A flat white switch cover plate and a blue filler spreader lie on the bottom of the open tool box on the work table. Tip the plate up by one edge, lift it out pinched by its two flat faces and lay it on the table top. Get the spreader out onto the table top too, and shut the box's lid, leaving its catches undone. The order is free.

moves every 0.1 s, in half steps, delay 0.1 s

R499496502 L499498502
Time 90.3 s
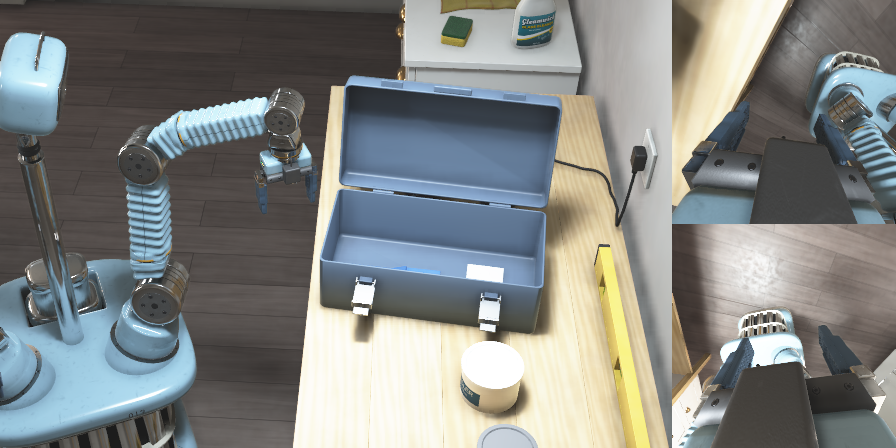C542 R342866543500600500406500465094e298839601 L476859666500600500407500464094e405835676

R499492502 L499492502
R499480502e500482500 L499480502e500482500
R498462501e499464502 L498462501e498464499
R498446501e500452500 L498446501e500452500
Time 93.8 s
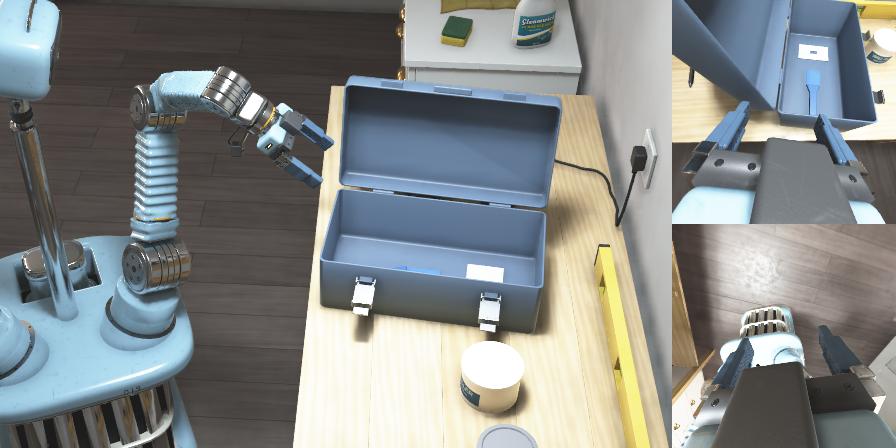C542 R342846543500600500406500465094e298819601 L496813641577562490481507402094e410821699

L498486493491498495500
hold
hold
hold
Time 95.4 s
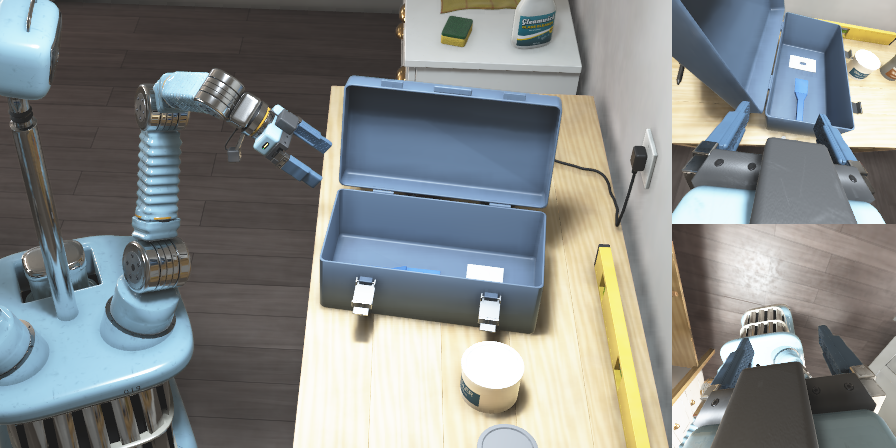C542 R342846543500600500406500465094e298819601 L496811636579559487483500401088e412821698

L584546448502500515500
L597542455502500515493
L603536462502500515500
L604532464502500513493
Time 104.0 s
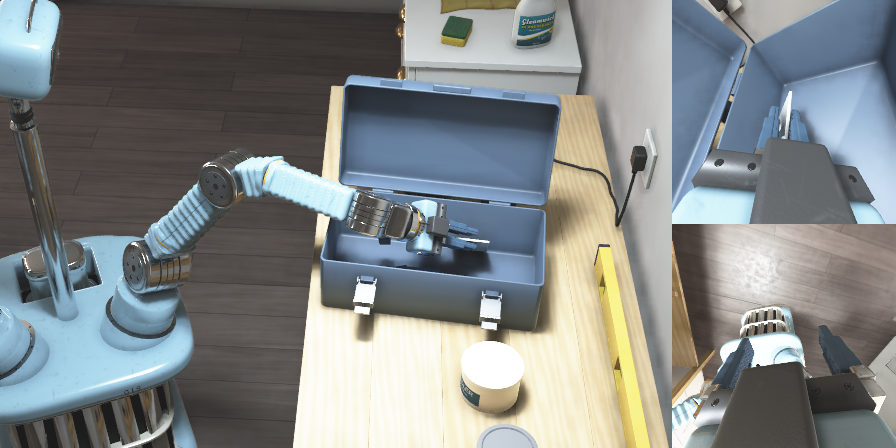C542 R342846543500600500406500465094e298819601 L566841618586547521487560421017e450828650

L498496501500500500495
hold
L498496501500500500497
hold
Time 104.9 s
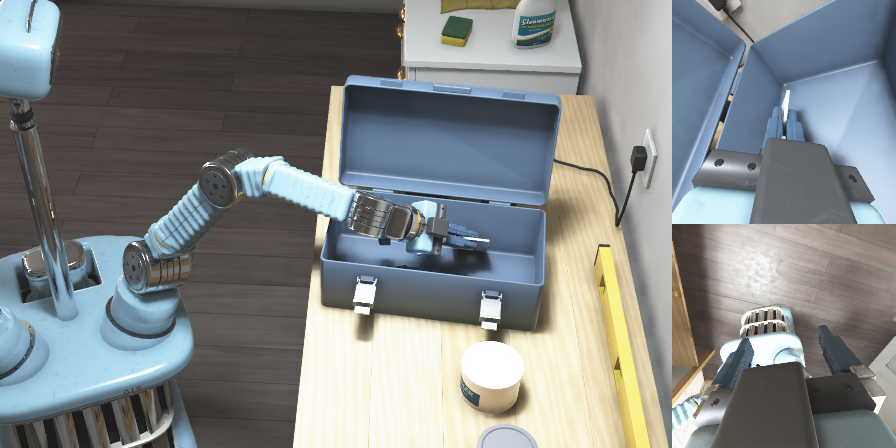C542 R342846543500600500406500465094e298819601 L566840618586547521486561422008e450828650

L464428444509512490500
L454424430512514489500
L448430422514514487500
L443436417514514487497
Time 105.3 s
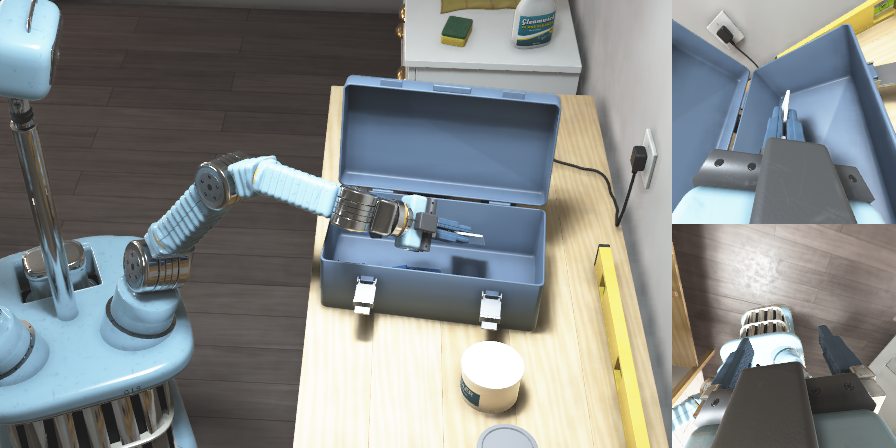C542 R342846543500600500406500465094e298819601 L560828608590541516483565426008e448827647

L442438414515514486500
L440444413515514486500
L443450410515512486500
L442458408515512486500
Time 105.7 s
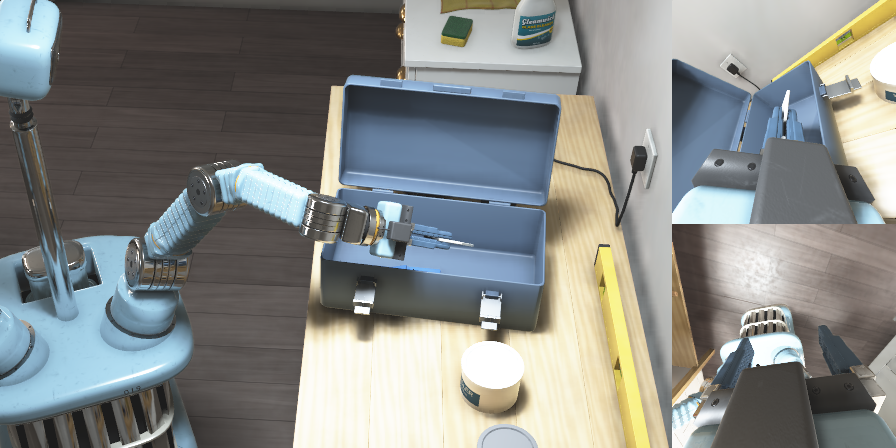C542 R342846543500600500406500465094e298819601 L549816591594531511483574435008e444827641

L443468404517510486500
L443482404518508489500
L447502405517506491500e490528435
L453534413516504494500
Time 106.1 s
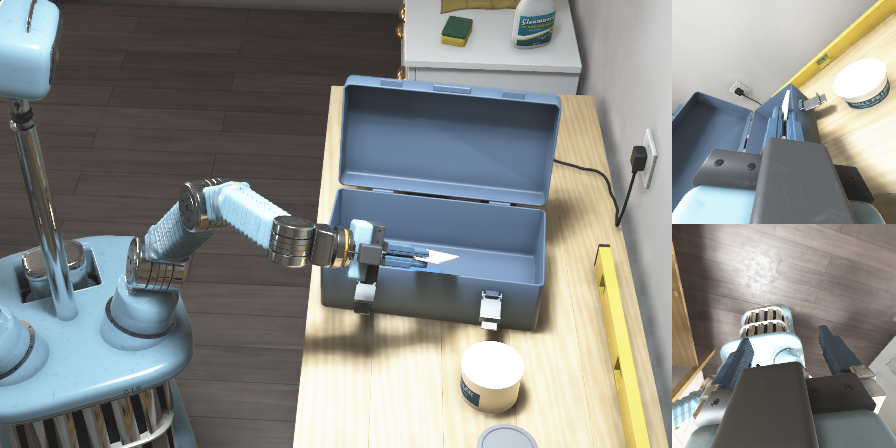C542 R342846543500600500406500465094e298819602 L538810572597522507485582445008e441829629

L464564431513500500500
L477590451511494505500
L488604471507492511500
L497608491503490511500
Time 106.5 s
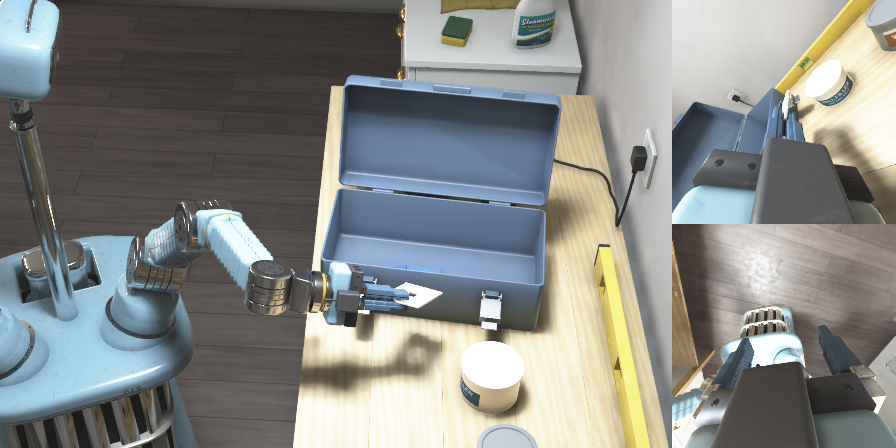C542 R342846543500600500406500465094e298819602 L530821557597521509486587453008e439834620

L499602502500490513500
L499584504501492511500
L499562504502494509500
L499532504
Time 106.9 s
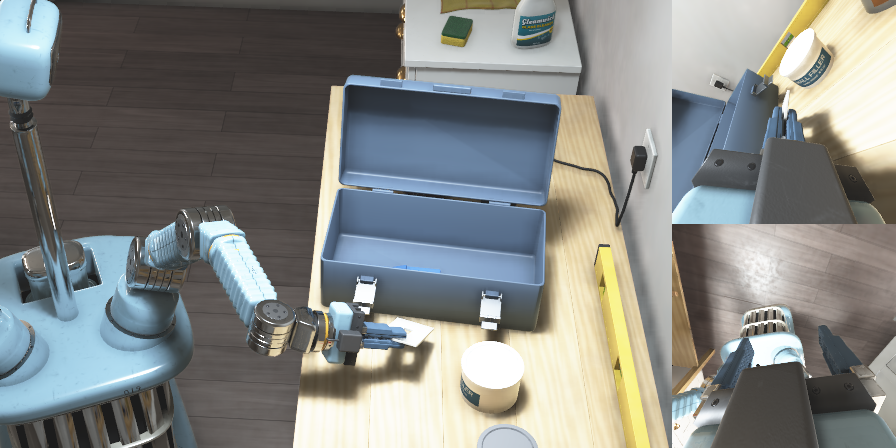C542 R342846543500600500406500465094e298819602 L530842556595528516482587454008e440835619

L499510504499498502500
hold
hold
hold
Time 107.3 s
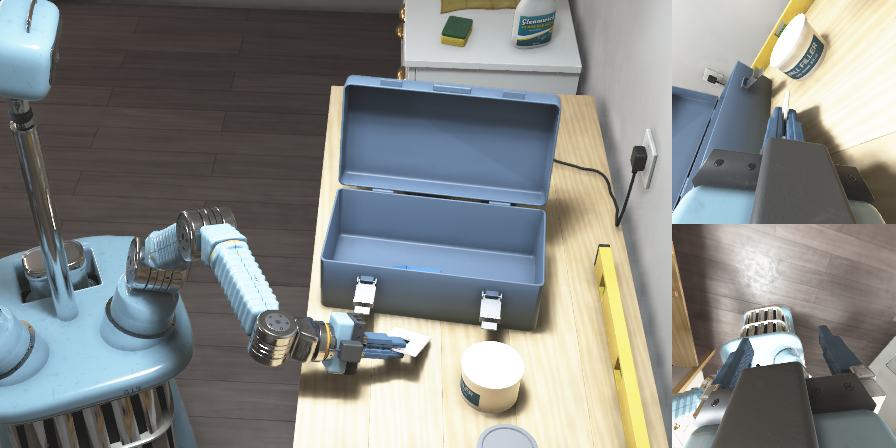C542 R342846543500600500406500465094e298819602 L530846556594529517482587454008e440836618

L500502500
L500508500
L499508502
L497502503500500500519
L499496504496500501500
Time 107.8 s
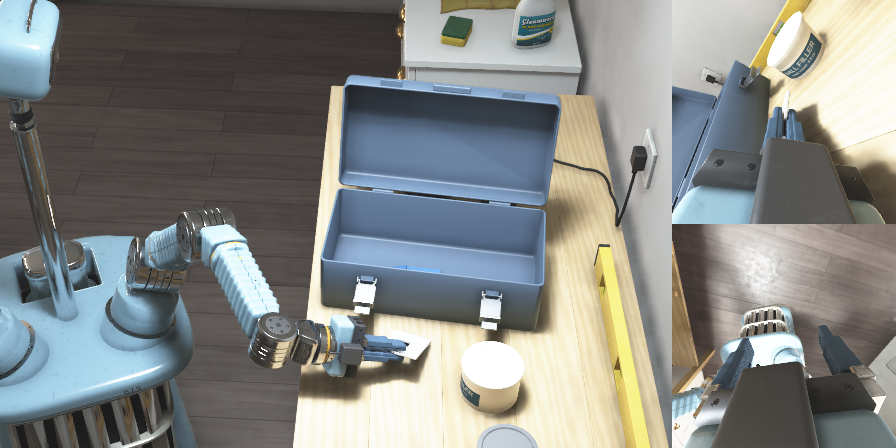C542 R342846543500600500406500465094e298819602 L530848556594529517481587454008e441836618

L499494502491500503537
L499496502486500506500
L498500501483500508523
L498504499476500510500
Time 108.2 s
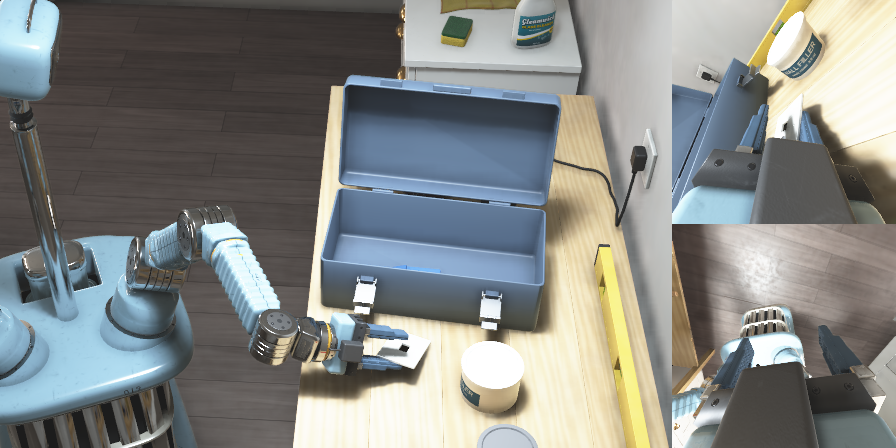C542 R342846543500600500406500465094e298819602 L530848556593532516480584449045e441835619

L497506497472500510512
L497506497467500511500
L495506496467500513500
L495506494464500515500
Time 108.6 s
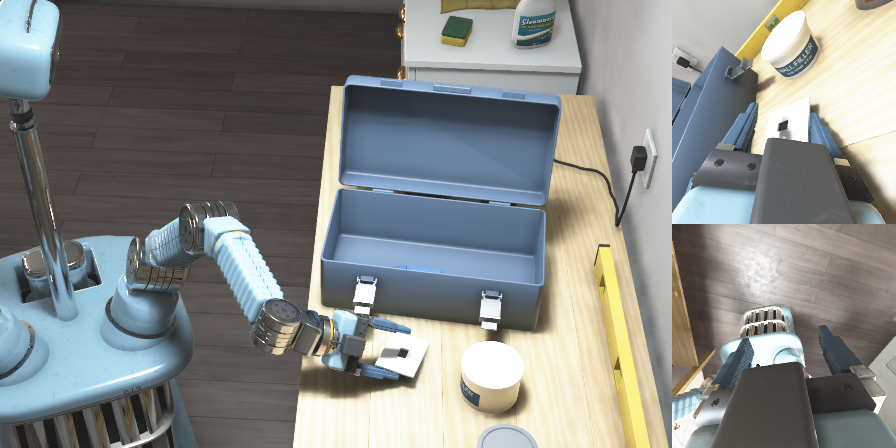C542 R342846543500600500406500465094e298819602 L530850556591541509474572435070e442834622

L496506493467500513500
L494506486471500512500
L491504483476502510500
L493500488486502506500
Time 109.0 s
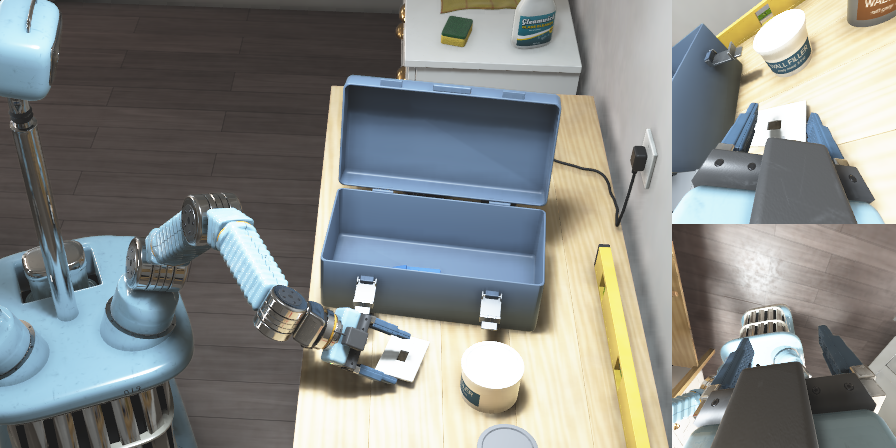C542 R342846543500600500406500465094e298819602 L529852554587550499469553421070e443833625

L497498497493500502500
hold
hold
hold
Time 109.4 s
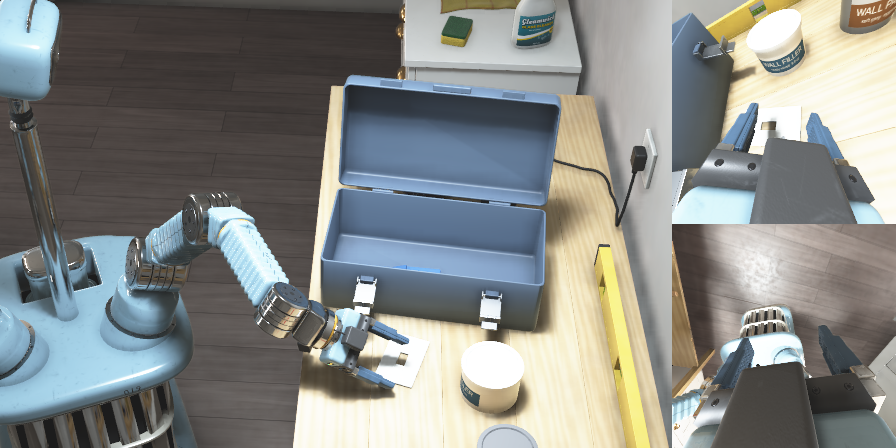C542 R342846543500600500406500465094e298819602 L529852552585552495467547418070e443832626

L496474505497500503500
L496448513493498508506
L495420532486494513500
L495410553483492516500
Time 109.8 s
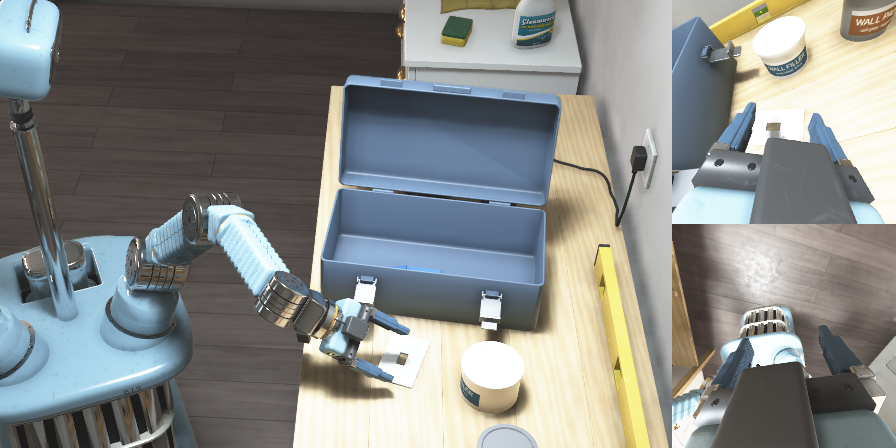C542 R342846543500600500406500465094e298819602 L528846553583555495466543416076e443832626

L494408576478492517500
L492416589478494518500
L495426603478492518500
L497438608480492519500
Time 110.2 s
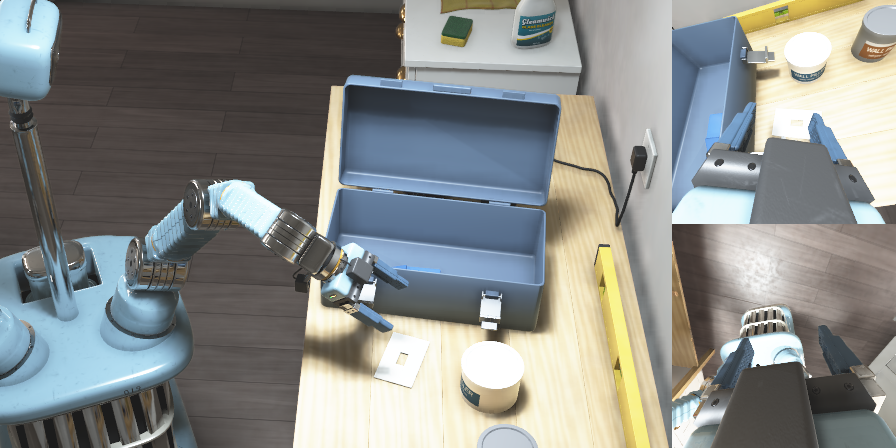C542 R342846543500600500406500465094e298819602 L527829568577563490466527410076e443829632

L502452613479492521500
L507468617481492523500
L514492621482490526500
L522518617485490529500
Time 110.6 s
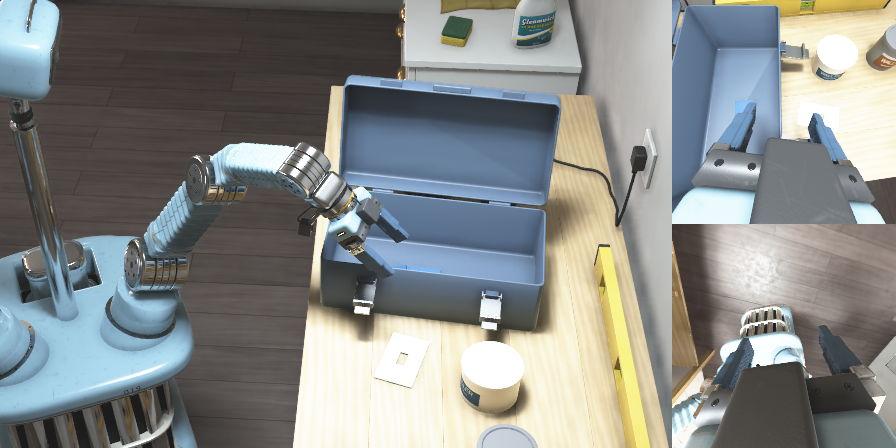C542 R342846543500600500406500465094e298819601 L528821590567572485469509405076e444825645

L528550604490488535500
L531574584495488538500
L531596557501488538500
L528602540506490535500
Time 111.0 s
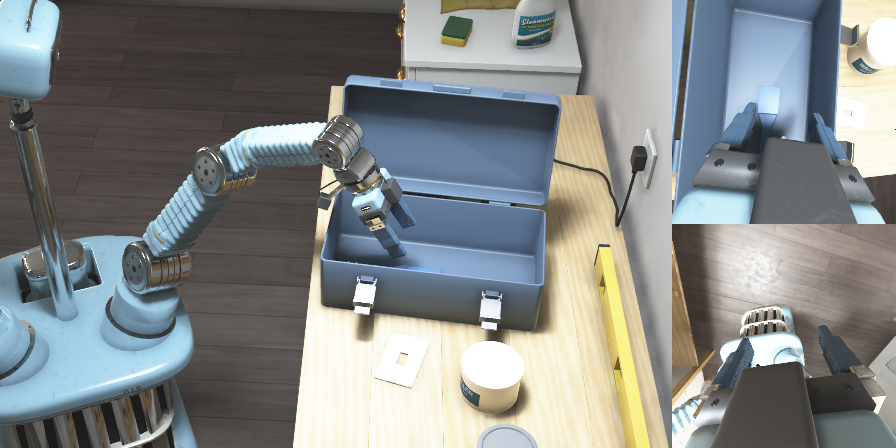C542 R342846543500600500406500465094e298819601 L534833609550585484476496403076e447825654

L517590520510492528500
L507566511513492520500
L501534504509494511500
L498510501505498506500
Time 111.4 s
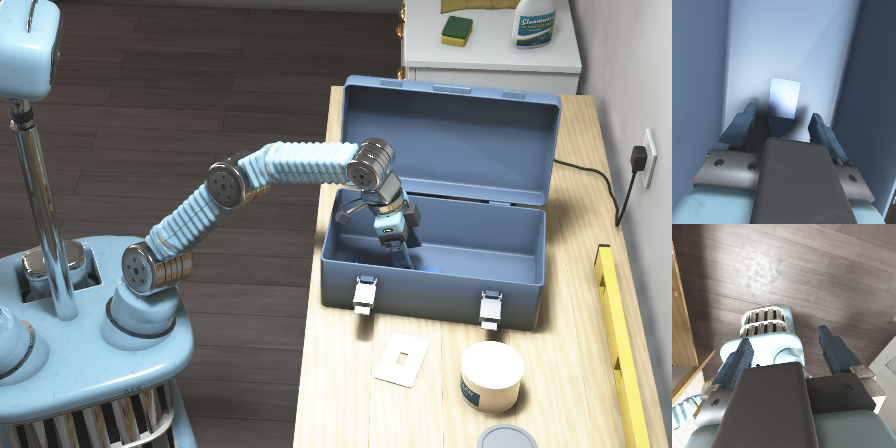C542 R342846543500600500406500465094e298819601 L538850613535594493482499402076e454830651

hold
hold
hold
hold
L498512501501498502496
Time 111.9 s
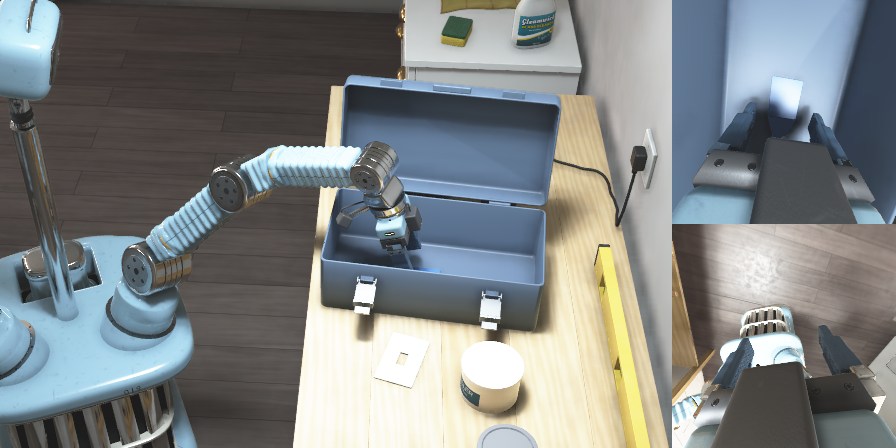C542 R342846543500600500406500465094e298819601 L538850613533594494482500402076e455831650

L497530503502498507493
L497538503501498511500
L498532501502500509495
L498518499500500506500
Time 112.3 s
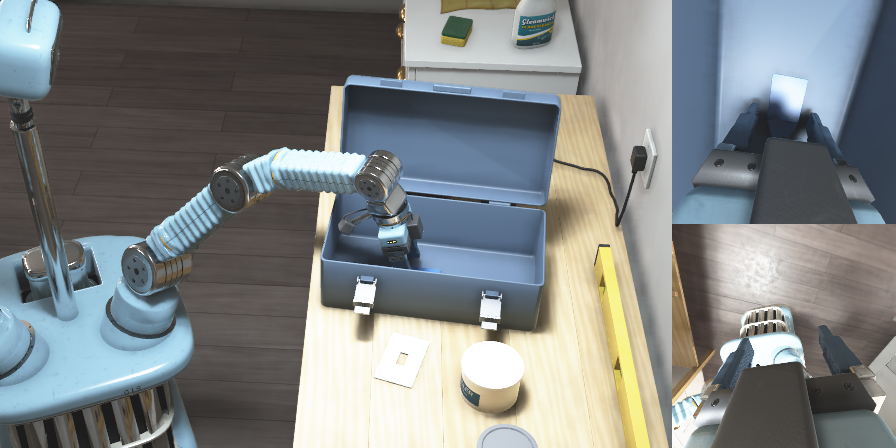C542 R342846543500600500406500465094e298819601 L537856613529596495484500401064e455831650

L498506501
hold
L498496501501500498493
hold
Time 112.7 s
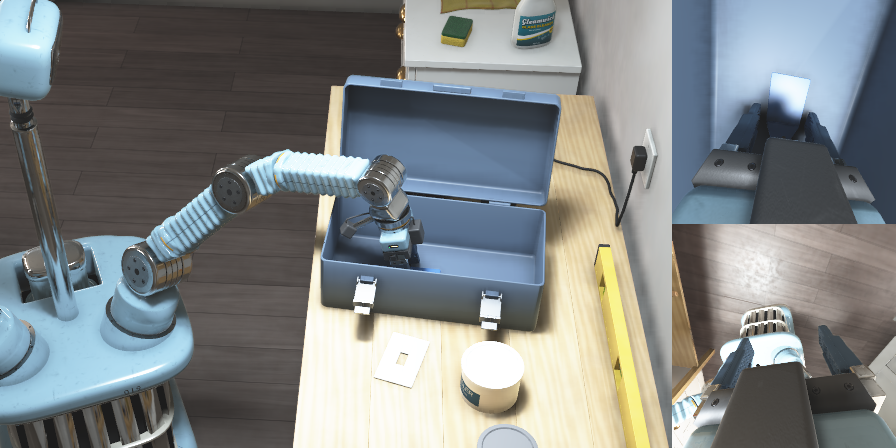C542 R342846543500600500406500465094e298819601 L537858613527596495483500401058e456832650

L498496501500500500493
hold
L498496501500500500493
hold
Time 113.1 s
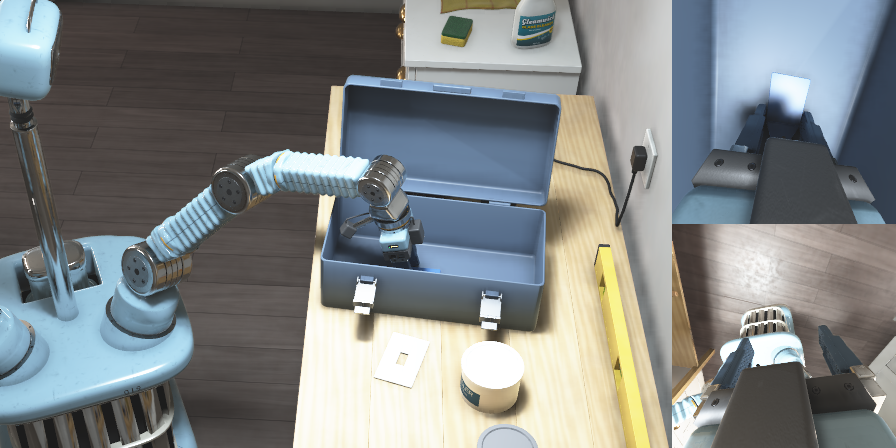C542 R342846543500600500406500465094e298819601 L538858613527596496483500401048e456832650

hold
hold
L500474500497504495493
L502448501493508488504
L501418504490514478500
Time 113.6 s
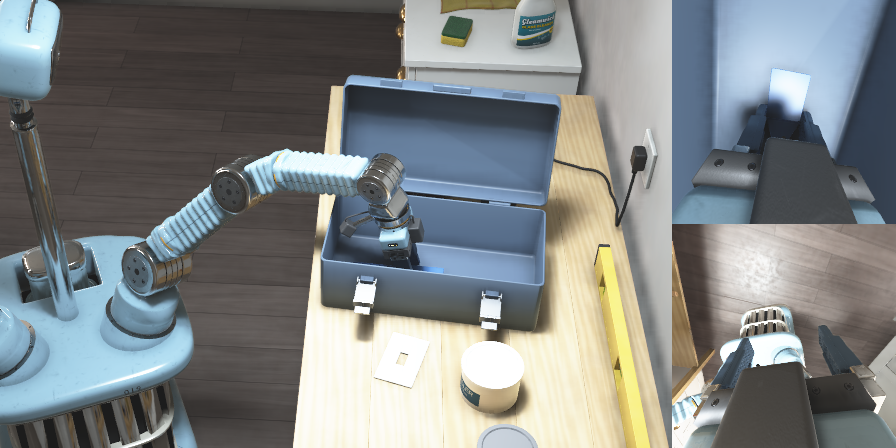C542 R342846543500600500406500465094e298819601 L538856613529596494482500402047e456832650

L498400506488518471500
L494392505489520466500
L491390502492520464500
L483398495494522465500
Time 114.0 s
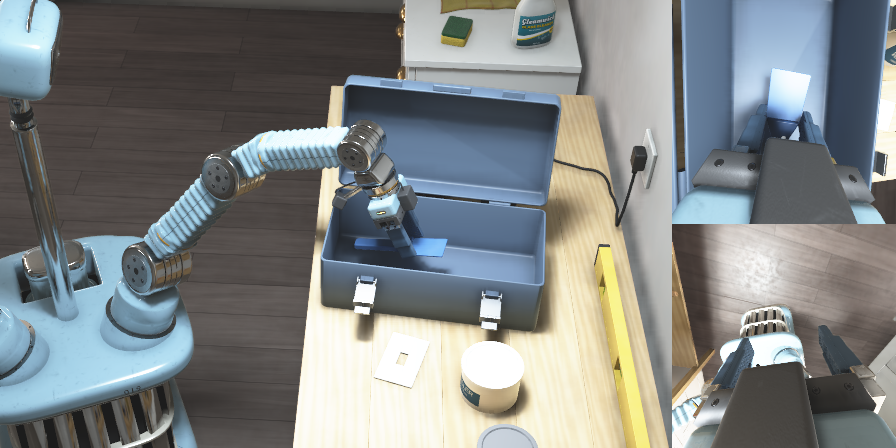C542 R342846543500600500406500465094e298819601 L538837613546587483470497405047e451828654

L473404484495524467500
L460410472498528470500
L450418458502530473500
L437432444507532477500
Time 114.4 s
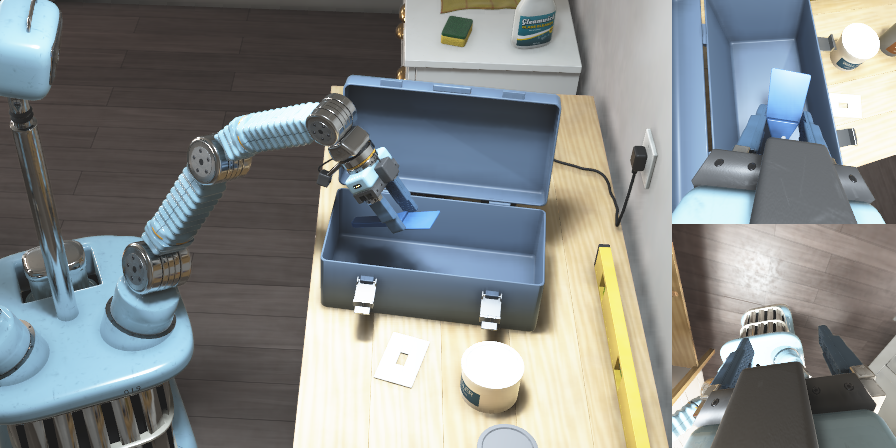C542 R342846543500600500406500465094e298819601 L532819610559576472454503411047e444823660

L429444431509534482500
L421462420512536489500
L419478414512536495500
L418498411513534500500
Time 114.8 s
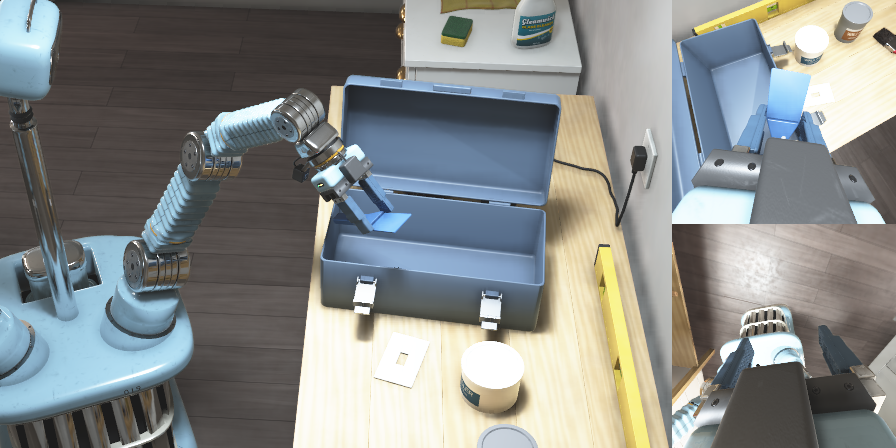C542 R342846543500600500406500465094e298819601 L518810595560571463435515425047e440821659

L420516410511532505500
L428540412511528512500
L438556415510526515500
L453572419509526517500
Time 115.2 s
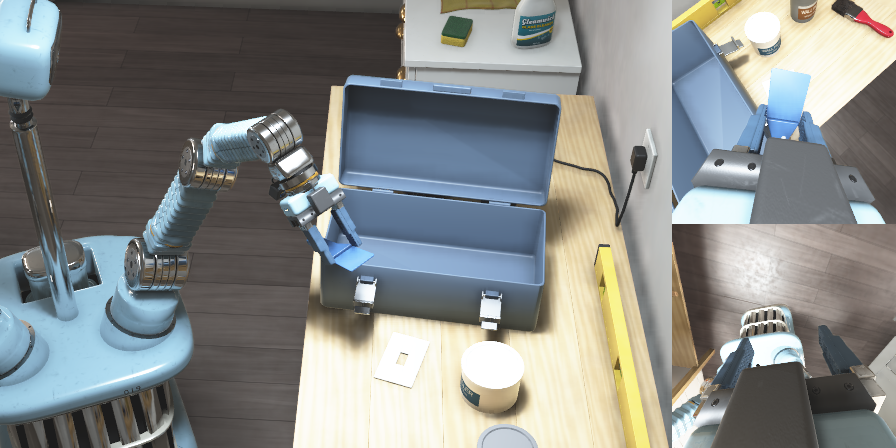C542 R342846543500600500406500465094e298819601 L503815578548577458421517441047e440822652

L464582423509526519500
L480590427509526519500
L490592428508528517500e535528458
L501588432508532515500e541538447
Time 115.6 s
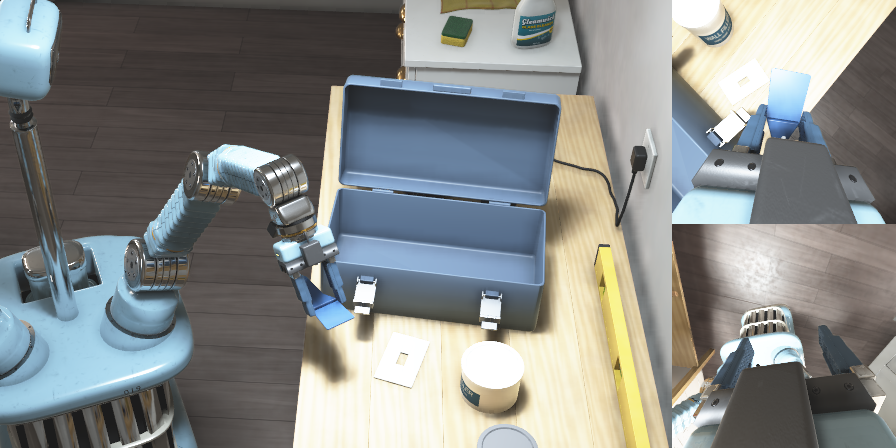C542 R342846543500600500406500465094e298819601 L497832562530585456410510457047e442824646

L507582435509534513500
L505566447509532513500
L503554461509526511500
L500540479508518509500
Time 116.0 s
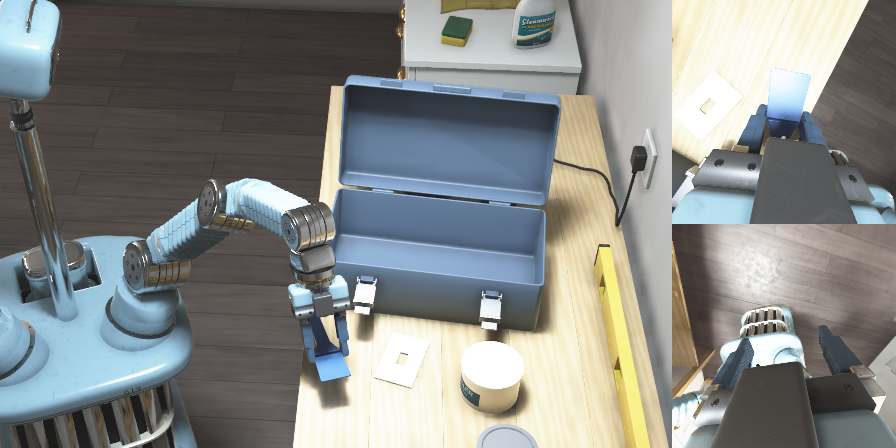C542 R342846543500600500406500465094e298819602 L498848550512589457402503479047e450832634

L498532491507512506500
L498524501
L498524501
L498522501500500500500
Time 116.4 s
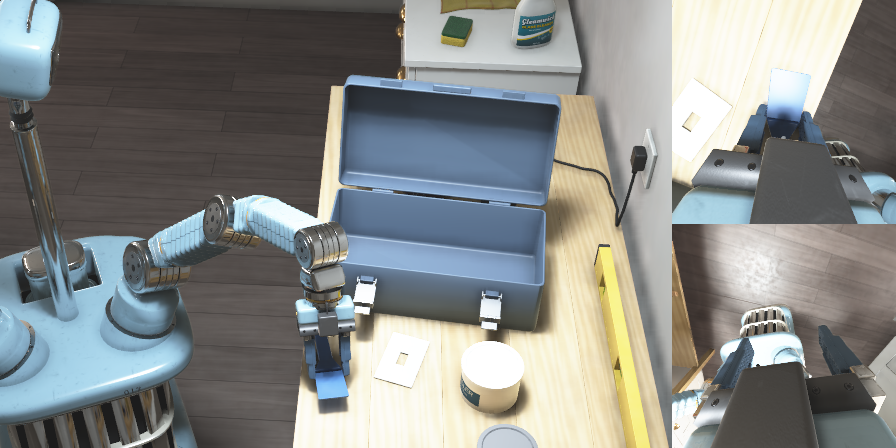C542 R342846543500600500406500465094e298819602 L498855548506591460401500486047e453837629

L498520501
L499512502
L499504502500500500524
hold
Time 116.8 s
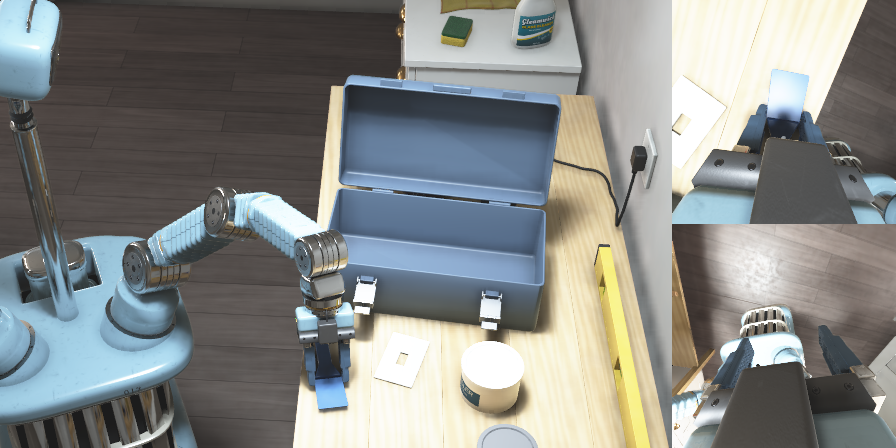C542 R342846543500600500406500465094e298819601 L498859548506591460401500486048e453836632

L498496501
hold
hold
hold
L499474504493496496500
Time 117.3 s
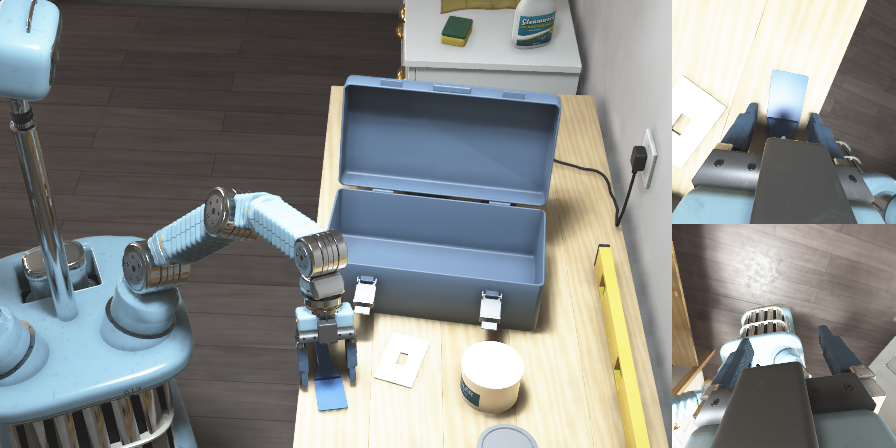C542 R342846543500600500406500465094e298819601 L498859548506591460401500486072e453836632

L498448508486490492500
L494416521479482487503
L491402537475478486508
L487394559472476483500
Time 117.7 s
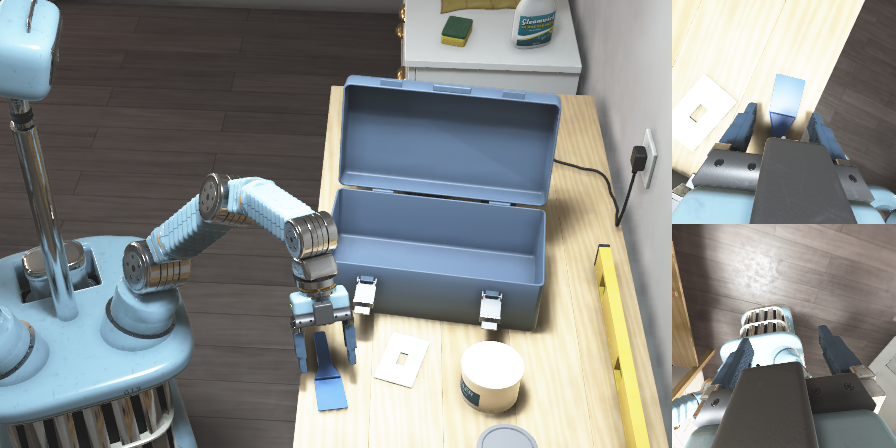C542 R342846543500600500406500465094e298819602 L498848550514586452403504478080e450831638

L484400575472478483506
L483410587473478484500
L485418594475476486508
L485428600474476488500
